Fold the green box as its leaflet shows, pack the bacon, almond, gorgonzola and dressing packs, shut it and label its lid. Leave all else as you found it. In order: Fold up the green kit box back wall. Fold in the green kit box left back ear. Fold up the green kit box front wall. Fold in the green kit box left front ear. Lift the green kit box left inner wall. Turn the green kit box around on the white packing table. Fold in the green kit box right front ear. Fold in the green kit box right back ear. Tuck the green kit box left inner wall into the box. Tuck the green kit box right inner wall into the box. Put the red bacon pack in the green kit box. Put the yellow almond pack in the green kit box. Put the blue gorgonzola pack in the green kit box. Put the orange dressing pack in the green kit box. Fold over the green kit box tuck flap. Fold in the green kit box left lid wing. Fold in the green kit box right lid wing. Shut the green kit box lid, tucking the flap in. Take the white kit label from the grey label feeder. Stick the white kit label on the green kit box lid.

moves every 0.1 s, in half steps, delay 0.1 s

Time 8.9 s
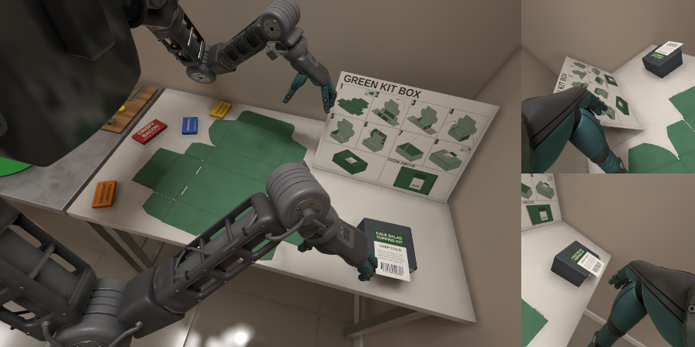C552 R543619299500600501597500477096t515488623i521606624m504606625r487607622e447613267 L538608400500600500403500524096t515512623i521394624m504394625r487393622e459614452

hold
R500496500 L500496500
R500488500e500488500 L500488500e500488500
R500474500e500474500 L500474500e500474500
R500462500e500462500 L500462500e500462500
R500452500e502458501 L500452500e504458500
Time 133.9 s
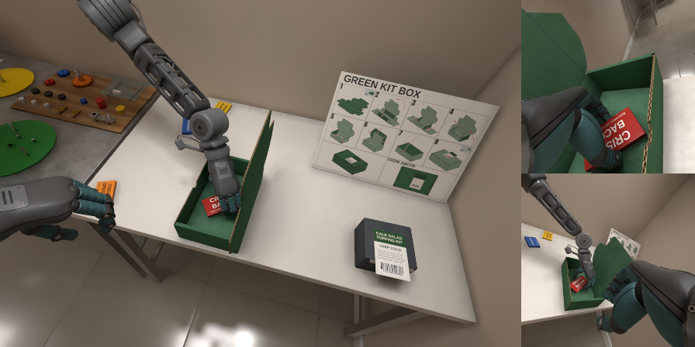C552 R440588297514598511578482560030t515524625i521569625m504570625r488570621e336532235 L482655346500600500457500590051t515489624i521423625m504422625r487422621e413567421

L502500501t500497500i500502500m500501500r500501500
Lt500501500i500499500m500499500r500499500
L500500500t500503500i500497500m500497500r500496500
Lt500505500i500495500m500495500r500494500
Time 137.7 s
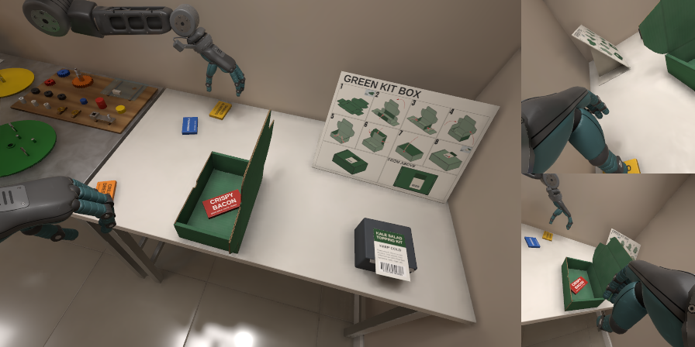C552 R440588297514598511578482560030t515524625i521569625m504570625r488570621e336532235 L475627441501600495401501511085t515503625i521404625m504403625r487403622e362577445

L479496556508488502500e480496504
L489498526
hold
L500500500
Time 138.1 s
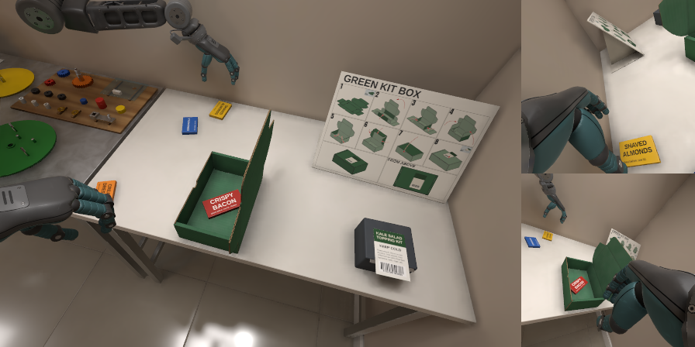C552 R440588297514598511578482560030t515524625i521569625m504570625r488570621e336532235 L471626452500600500400500504085t515503625i521404625m504403625r487403622e357576446

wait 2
L499522497e499498511
L500556496e500494531
L498584495e504490540
L498590495500498500500e510494525
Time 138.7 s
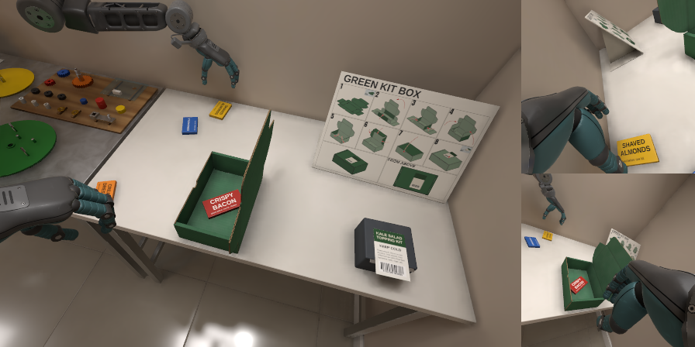C552 R440588297514598511578482560030t515524625i521569625m504570625r488570621e336532235 L471631451500600500400500504085t515503625i521403625m504403625r487403622e357576449

L499586493e514500503
L499578493e517504497
L499566497e517502502
L500556500
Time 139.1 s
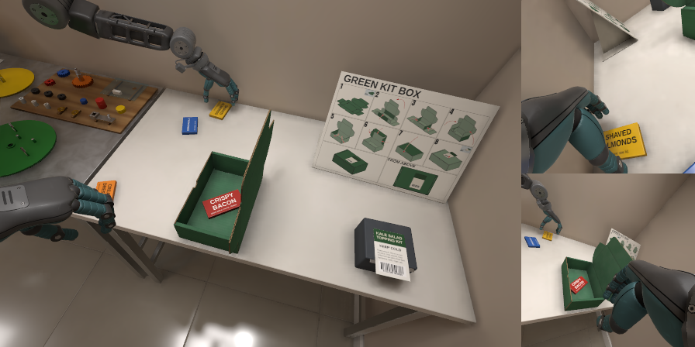C552 R440588297514598511578482560030t515524625i521569625m504570625r488570621e336532235 L470649450500600500400500503085t515503625i521403625m504403625r487403622e360575451

L500538500
Li500502500m500501500r500501500
L500502500t500489500i500513500m500512500r500512500
Lm500512500
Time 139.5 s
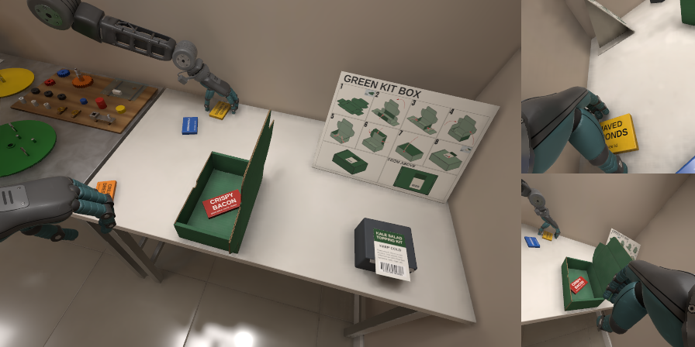C552 R440588297514598511578482560030t515524625i521569625m504570625r488570621e336532235 L470657450500600500400500503084t515503625i521404625m504404625r487403622e363576452

Lt500490500i500512500m500512500r500512500
Lt500491500i500511500m500512500r500512500
Lt500490500i500505500m500511500r500510500
Lt500490500i500505500m500505500r500505500
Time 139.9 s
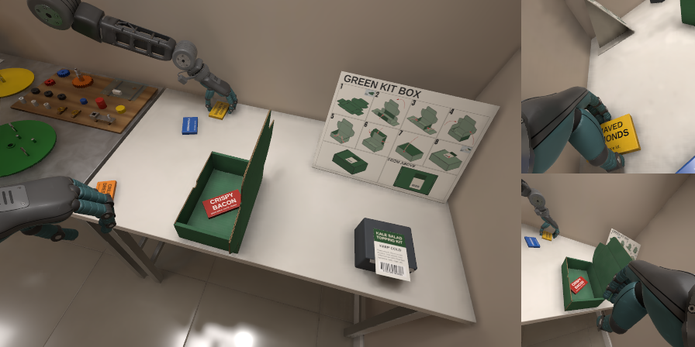C552 R440588297514598511578482560030t515524625i521569625m504570625r488570621e336532235 L470657450500600500400500503059t515492625i521419625m504418625r487418622e363576451

Lt500501500i500501500m500499500
Lt500497500i500503500m500500499
Lt500493499i500505499m500502499r500502500
Lt500490499i500506499m500503499
hold
Lt500488499i500507499m500505500
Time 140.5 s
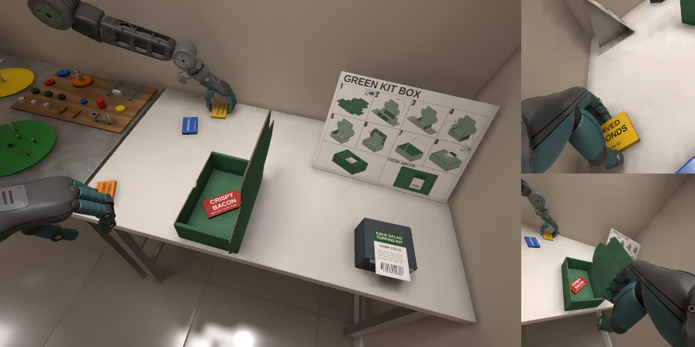C552 R440588297514598511578482560030t515524625i521569625m504570625r488570621e336532235 L470657450500600500400500503051t515489624i521424625m504423625r487422622e363576452

Li500508499r501502499
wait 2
L501480498
L500444496500502500500
L504420475500508500500
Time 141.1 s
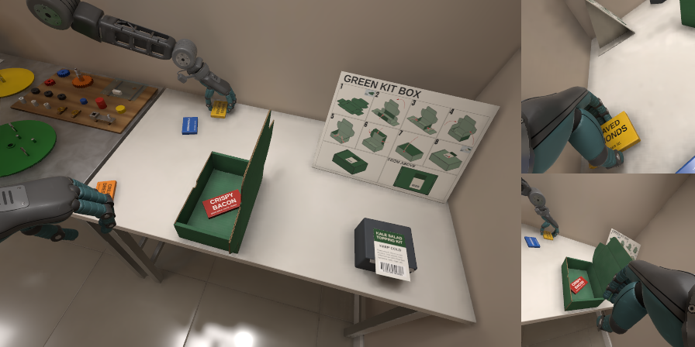C552 R440588297514598511578482560030t515524625i521569625m504570625r488570621e336532235 L470654450500600500400500503050t515489624i521424625m504424625r488423621e362576452

L507420445500518500500
L513434411500528500500
L514450386500534500500
L517458377500536500500
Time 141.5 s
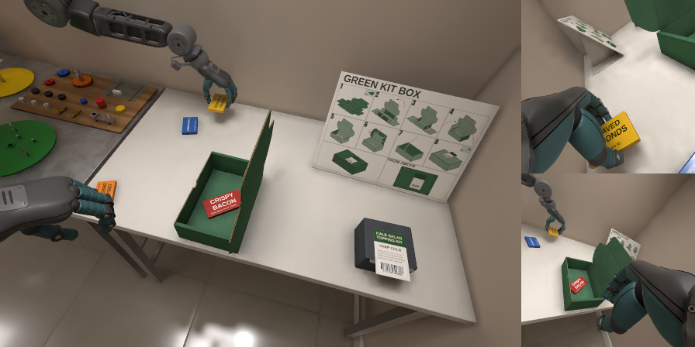C552 R440588297514598511578482560030t515524625i521569625m504570625r488570621e336532235 L472639436500600500402500518050t515489624i521424625m504424625r488423621e360575453

L516460374500538500500
L516462374500538500500
L514468373499538502500
L516478369497538501500e558508469
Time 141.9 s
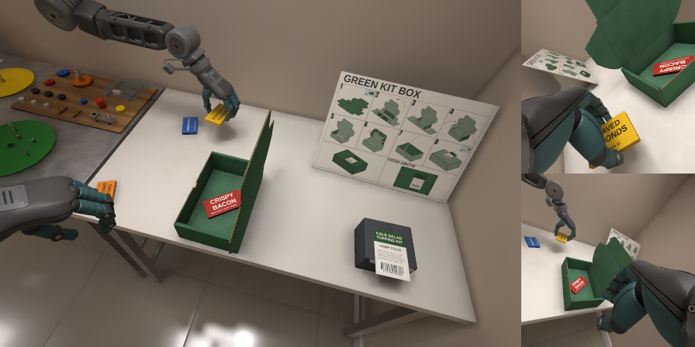C552 R440588297514598511578482560030t515524625i521569625m504570625r488570621e336532235 L475631410500600501410500543050t515489624i521424625m504424625r488423621e368576451

L516488369498540499500e563506460
L517496368498540499500e568502458
L517502368500540500500e583492472
L517504368500540500500e589488469
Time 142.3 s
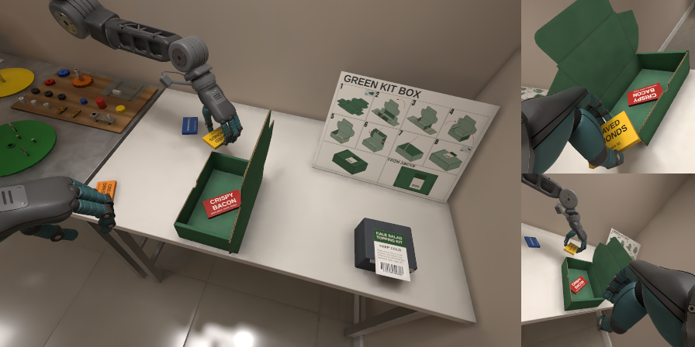C552 R440588297514598511578483560030t515524625i521569625m504570625r488570621e336532235 L478630383500600500426500567050t515489624i521424625m504424625r488423621e381577444

L518502370500540500500e597480468
L515502367497540501500e604470462
L516502369497538501500e607458455
L512502403500528500500e580462460
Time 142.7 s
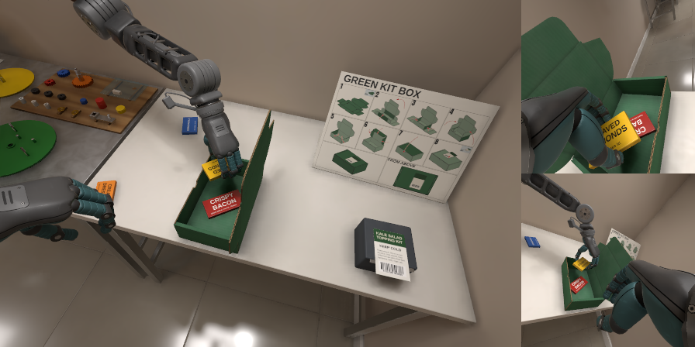C552 R440588297514598511578482560030t515524625i521569625m504570625r488570621e336532235 L481630356500600500448500585050t515489624i521424625m504424625r488423621e401573437

L507500454500514500500
hold
hold
L500506500
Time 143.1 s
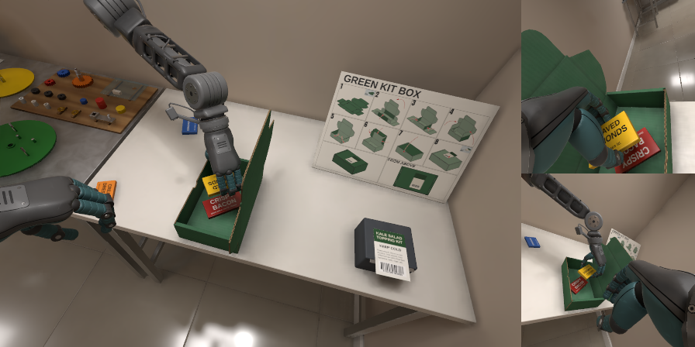C552 R440588297514598511578482560030t515524625i521569625m504570625r488570621e336532235 L482631347500600501457499590050t515489624i521424625m504424625r488423621e412568431

L500540500t499488499i500506500r499501500
L499576502
L498590499
L500582500
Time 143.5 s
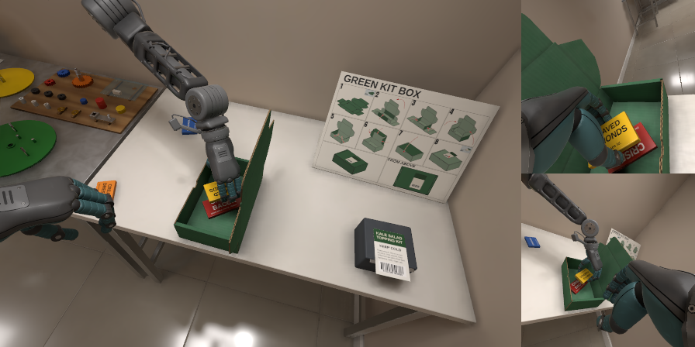C552 R440588297514598511578482560030t515524625i521569625m504570625r488570621e336532235 L482641347500600500456499590050t515489624i521424626m504423625r487423621e411568429

L500564500
L499546502
L500524500
Lt500491499i500505499r500501500
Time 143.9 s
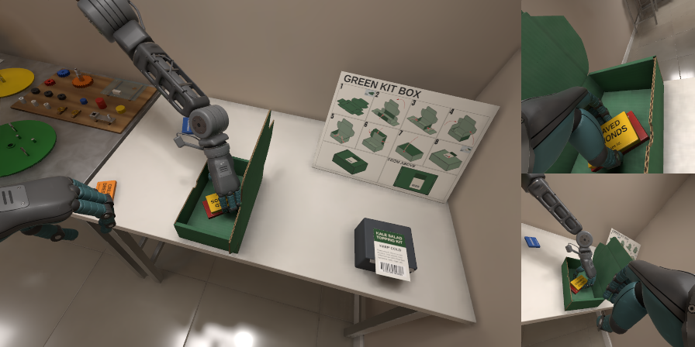C552 R440588297514598511578482560030t515524625i521569625m504570625r488570621e336532235 L482653347500600500456500590050t515489624i521424626m504423625r487423621e412567422

Lt500497500i500502500m500501500
Lt500501500i500499500m500499500r500499500
Lt500503500i500496500m500496500r500496500
Lt500504500i500495500m500495500r500494500
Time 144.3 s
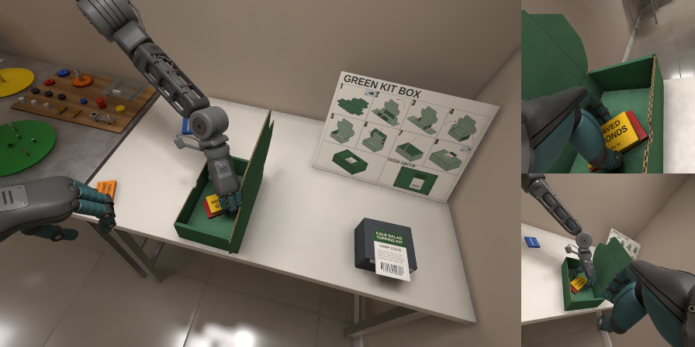C552 R440588297514598511578482560030t515524625i521569625m504570625r488570621e336532235 L482653347500600500456500590053t515491624i521423626m504422625r487422621e412567422

Lt500507500i500489500m500490500r500491500
Lt500503500i500491500
Lt501500500i500495500m500495500
Lt500498500
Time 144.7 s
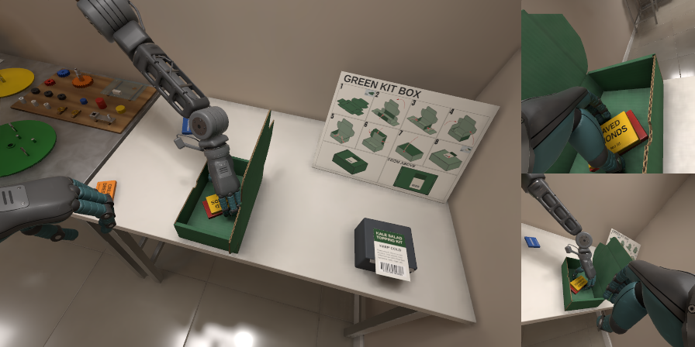C552 R440588297514598511578482560030t515524625i521569625m504570625r488570621e336532235 L482653347500600500456500590068t515496624i521413626m504413625r487413621e412567422

hold
Lt500499500
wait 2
L500454500
L499408502t500504500i500496500m500496500r500496500
L496386512500494500500
L487398530500486500500t500503500
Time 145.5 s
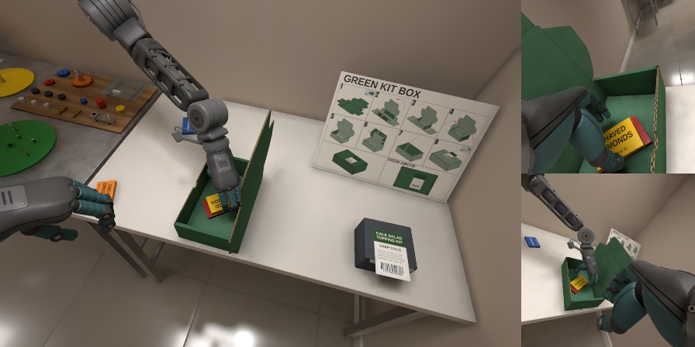C552 R440588297514598511578482560030t515524625i521569625m504570625r488570621e336532235 L482644347500600500456500590068t515495624i521412626m504412625r487412621e411568427

L469432567500470500500
L453470604499452502500
L440496624499442502500
L440500624500440500500
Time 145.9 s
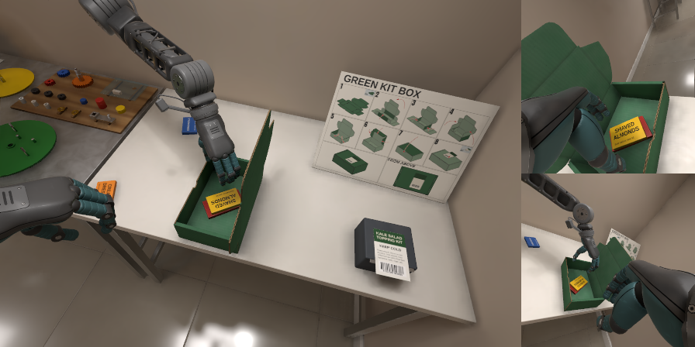C552 R440588297514598511578482560030t515524625i521569625m504570625r488570621e336532235 L477629359500600500439500579073t515497624i521409626m504409625r487409621e400572443

L442500625500442500500
L442504625500442500500
L441512627502440501500
L441522623502440501500
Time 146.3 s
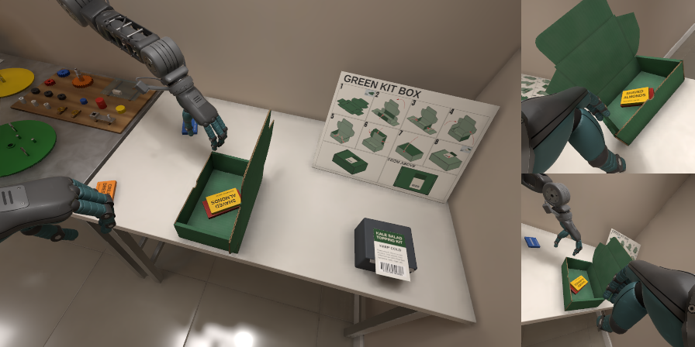C552 R440588297514598511578482560030t515524625i521569625m504570625r488570621e336532235 L465629385500600499412501548073t515497624i521409626m504409625r487409621e376574456

L444532622502442501500e380488498
L444540622502444501500
L442544621500444500500
L446544612500448500500
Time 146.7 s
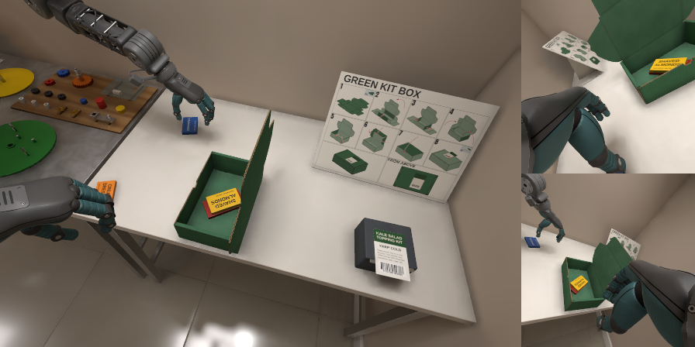C552 R440588297514598511578482560030t515524625i521569625m504570625r488570621e336532235 L453634410500600500400500508073t515497624i521409626m504409625r487409621e352572458

L464530572502466501500
L487512527502486501500
L501502503
hold
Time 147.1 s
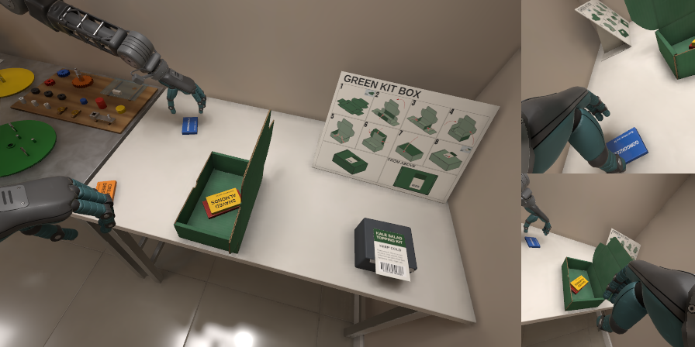C552 R440588297514598511578482560030t515524625i521569625m504570625r488570621e336532235 L446640425500600500401500483073t515497624i521409626m504409625r487409621e340569454

hold
hold
hold
L499500497
hold
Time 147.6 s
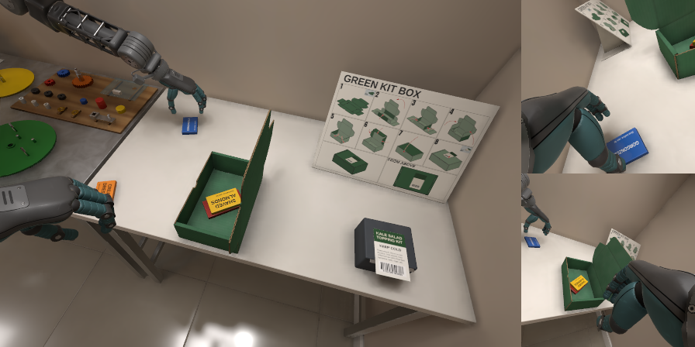C552 R440588297514598511578482560030t515524625i521569625m504570625r488570621e336532235 L446640425500600500401500483073t515497624i521409626m504409625r487409621e340569454

hold
hold
L496530503500502500500
L496560504500504500500
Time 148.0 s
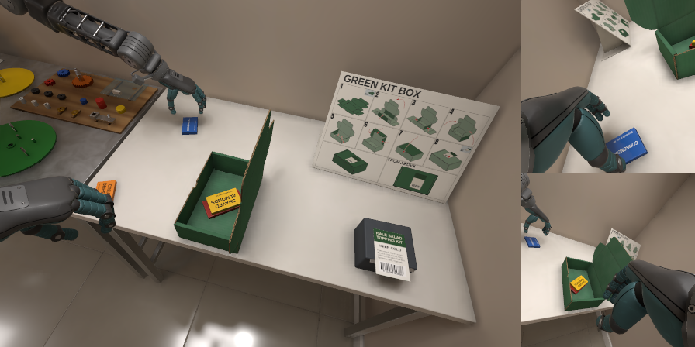C552 R440588297514598511578482560030t515524625i521569625m504570625r488570621e336532235 L446640425500600500401500483073t515497624i521409626m504409625r487409621e340569454

L494568504
L497556501e517504506
L500548500e523502516
L501540503e521504511
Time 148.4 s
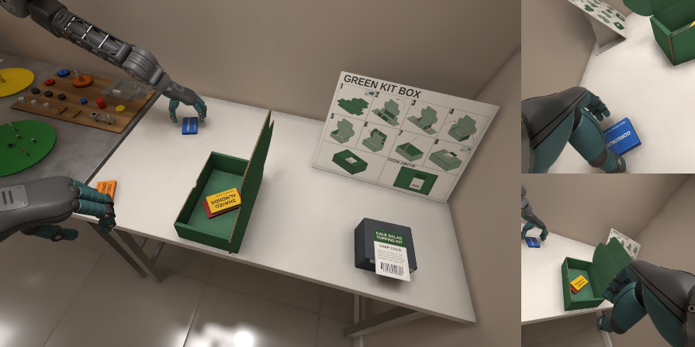C552 R440588297514598511578482560030t515524625i521569625m504570625r488570621e336532235 L445652425500600500401500485073t515497624i521409626m504409625r487409621e342570453

L500526500
Lt500494500i500504500m500506500r501506500
Lt500488500i500510499m500512500r501512500
Lr500512500
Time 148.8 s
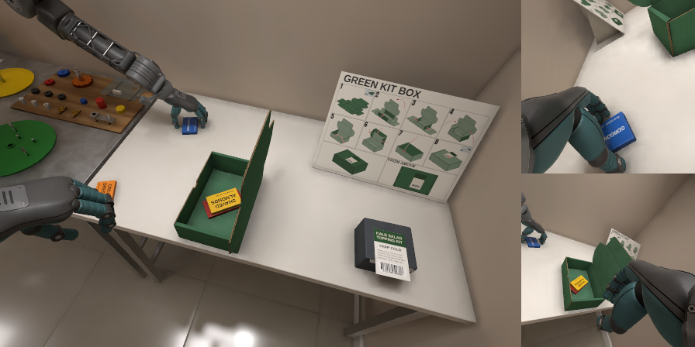C552 R440588297514598511578482560030t515524625i521569625m504570625r488570621e336532235 L445657426500600500401500485072t515497624i521410626m503410625r487410621e345571454

Lt500489500i500511500m500512500r500512500
Lt500489500i500505500m500505500r500505500
Li500505500m500505500r500504500
Lt500502500i500505500m501500500r500499500
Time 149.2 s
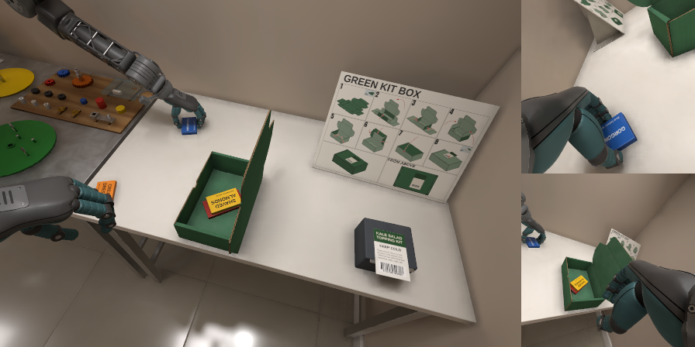C552 R440588297514598511578482560030t515524625i521569625m504570625r488570621e336532235 L445657426500600500401500485050t515488625i521422625m504423625r488424622e345571454

Lt500497500i500502500m501501500r500501500
Lt501493499i500503500m500502500
Lt501487498i500504499m500503499
Lr500502500
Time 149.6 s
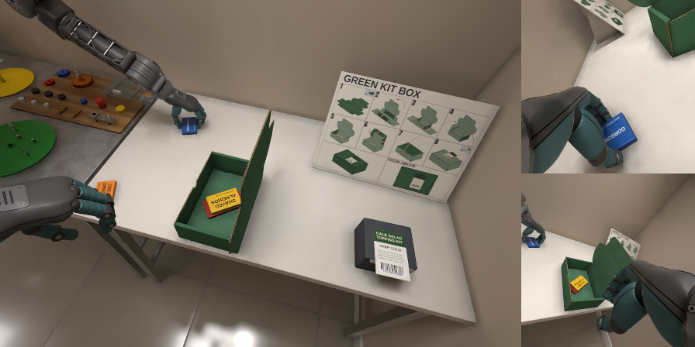C552 R440588297514598511578482560030t515524625i521569625m504570625r488570621e336532235 L445657426500600500401500485049t515488625i521424625m504423625r488424622e345571454

Lt500488498i500507499m500505499
Lt500488499m500506499
hold
hold
L498466499500502500500
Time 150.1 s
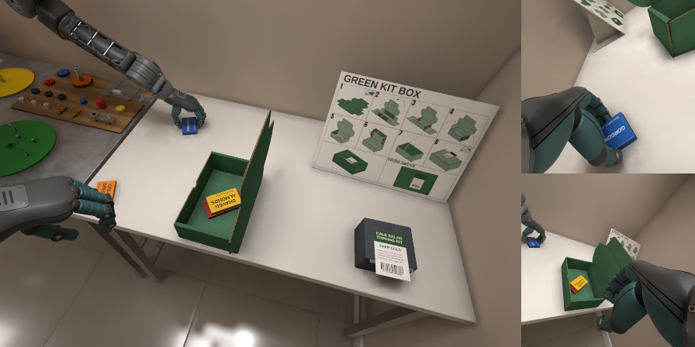C552 R440588297514598511578482560030t515524625i521569625m504570625r488570621e336532235 L445657426500600500401500485047t515486624i521424625m504424625r487424622e345571454

L501432494500504500500
L513412473500514500500
L528416445500526500500
L540426415500538500500
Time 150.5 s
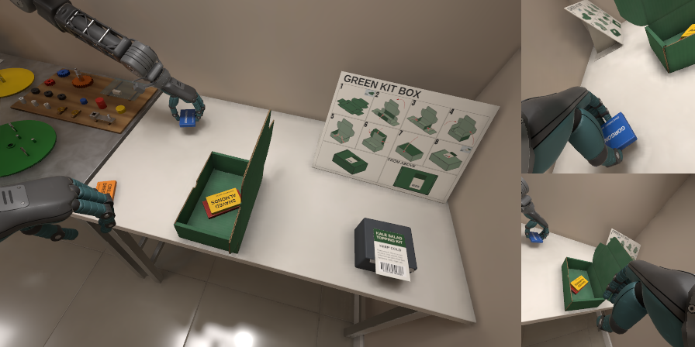C552 R440588297514598511578482560030t515524625i521569625m504570625r488570621e336532235 L447644422500600500400500492047t515487624i521424625m504425625r487425622e344569458

L548438399500546500500
L552448392500550500500
L554458388500552500500
L555474385500552500500
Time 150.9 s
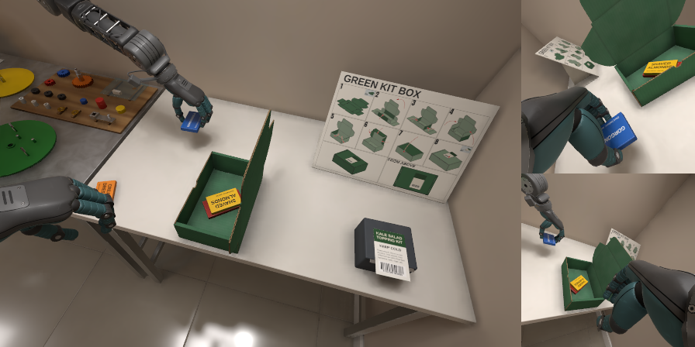C552 R440588297514598511578482560030t515524625i521569625m504570625r488570621e336532235 L457632401500600500403500524047t515487624i521424625m504425625r487425622e359571462

L556488383500554500500
L557498381499554502500
L557502381497554501500
L557504381497554501500
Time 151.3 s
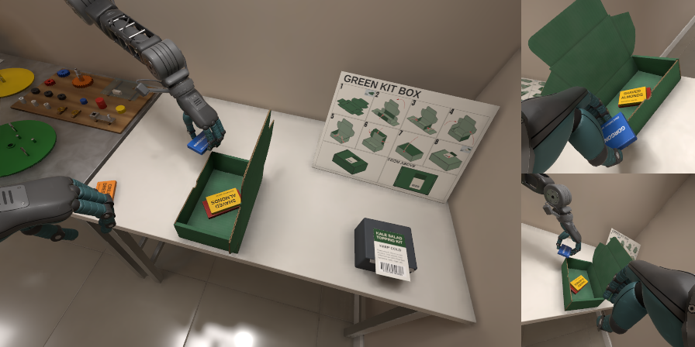C552 R440588297514598511578482560030t515524625i521569625m504570625r488570621e336532235 L468630377500600501419499559047t515487624i521424625m504425625r487425622e382573457

L555504380498554499500
L556502378498554499500
L553502385498552499500
L534500428500534500500m500504500r500502499
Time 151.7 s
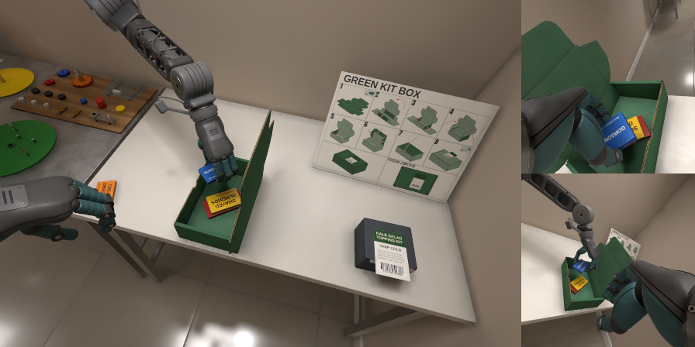C552 R440588297514598511578482560030t515524625i521569625m504570625r488570621e336532235 L479631353500600500448500585047t515487624i521424625m504425625r487425622e406570442

L513500473
hold
hold
L501536498
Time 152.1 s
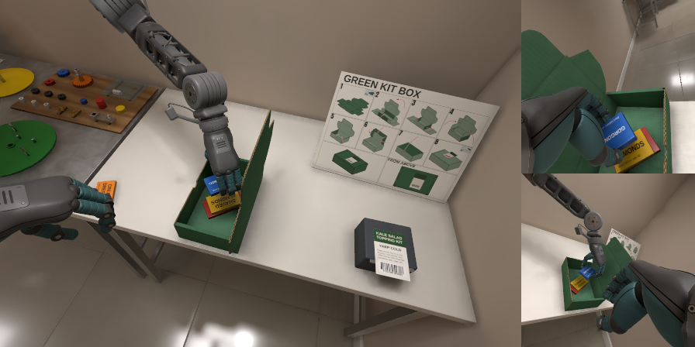C552 R440588297514598511578482560030t515524625i521569625m504570625r488570621e336532235 L482631347500600501457499590047t515486624i521424625m504425626r487425621e414566434

L500570500
L496584500
L498570499498500499500
L500554500
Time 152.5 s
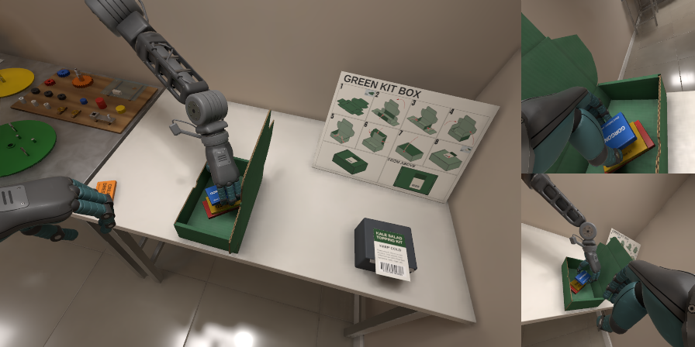C552 R440588297514598511578483560030t515524625i521569625m504570625r488570621e336532235 L482644347500600500456500590047t515486624i521424625m504425626r487425621e414567430

L502538501
L500520500
Lt499491499i500504500m500503499r500501500
Lt500497500i500501500m500501500
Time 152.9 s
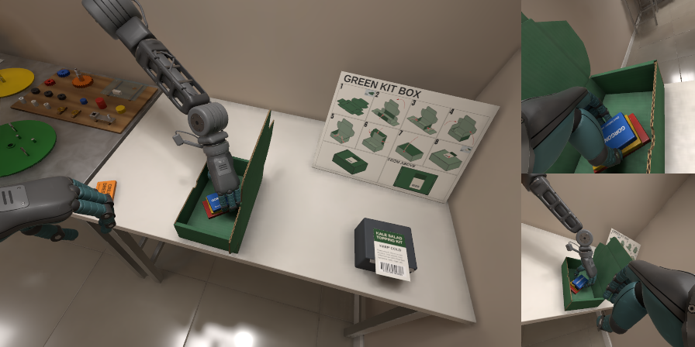C552 R440588297514598511578482560030t515524625i521569625m504570625r488570621e336532235 L482651346500600500456500590047t515486624i521424625m504425626r487425621e414567425

L500500500t500501500i500499500m500499500r500499500
Lt500503500i500497500m500497500r500497500
Lt500505500i500495500m500495500r500494500
Lt500507500i500491500m500490500r500490500
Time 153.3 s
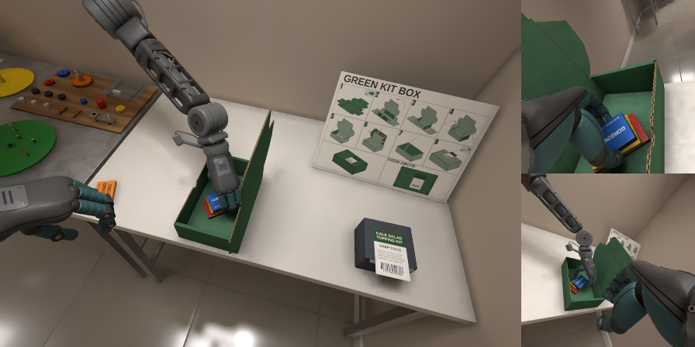C552 R440588297514598511578482560030t515524625i521569625m504570625r488570621e336532235 L482651347501600500456500590052t515489624i521422625m504422626r487423621e414567425

Lt500504500i500493500m500492500
Lt500501500
Lt500499500
hold
Lt500499500
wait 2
L500458500
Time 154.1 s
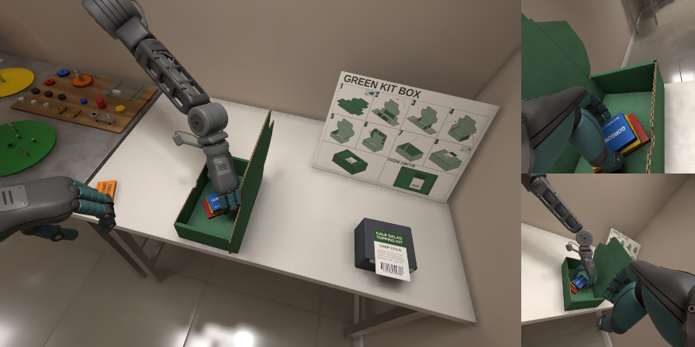C552 R440588297514598511578482560030t515524625i521569625m504570625r488570621e336532235 L482651347501600500456500590064t515493624i521414625m504414626r487414621e414567425

L497414501500498500500t500504500i500496500m500496500r500495500
L482396504500490500500
L455412504501480503500
L416446503501464503500
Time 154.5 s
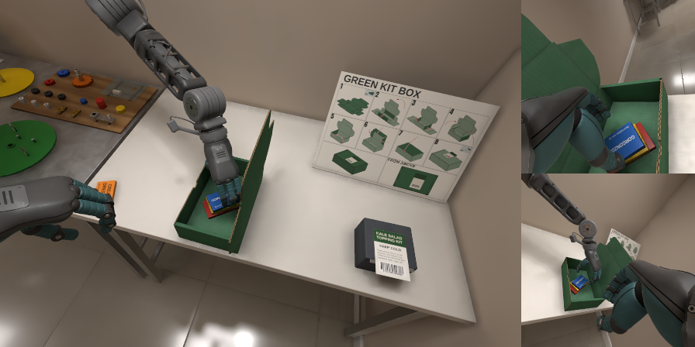C552 R440588297514598511578482560030t515524625i521569625m504570625r488570621e336532235 L481637347501600500454500589069t515495624i521411625m504411626r487410621e412568433

L386480504500450500500i500499500
L370498505500444500500
L370500505500442500500e374532506
L375500505500442500500e396518511
